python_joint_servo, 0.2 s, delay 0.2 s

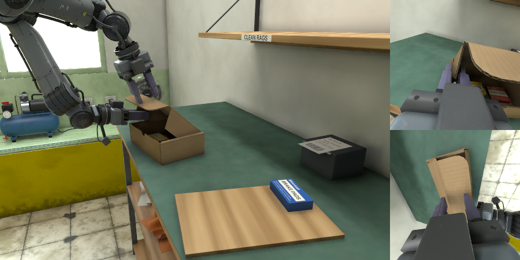R joints -35 -6 -47 109 67 -45 63, 203 -24 188, 33 -2 -94, -94 5 -34, 43. L joints -25 -3 -36 52 48 45 25, 239 91 95, 99 -4 -16, -3 -100 1, 20. Torso joints 704. Base. Camera -169 -836 378, 53 79 -32, 83 -56 -1
right.servo_j([-0.603, -0.100, -0.826, 1.902, 1.165, -0.790, 1.107])
right.gripper.move(0.043)
left.servo_j([-0.442, -0.056, -0.629, 0.914, 0.839, 0.790, 0.431])
left.gripper.move(0.020)
torso.move(0.704)
base.move(0.000, 0.000, 0.000)

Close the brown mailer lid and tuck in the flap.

right.servo_j([-0.600, -0.105, -0.827, 1.897, 1.166, -0.789, 1.107])
left.servo_j([-0.545, 0.059, -0.691, 1.042, 0.852, 0.773, 0.412])
